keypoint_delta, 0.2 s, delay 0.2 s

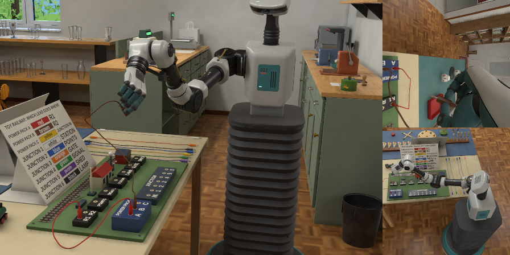R -199 317 1314, -55 80 -25, 48 5 -88, 1, tips 18 35 106, 19 56 108, 7 45 62, -10 43 55, -22 42 50. Base. Camera 1416, 1 26 96, 100 -2 0

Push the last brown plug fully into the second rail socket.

R501499501502500496497500504t501508496i501492495m500500500r500500500l501500500 B504500500
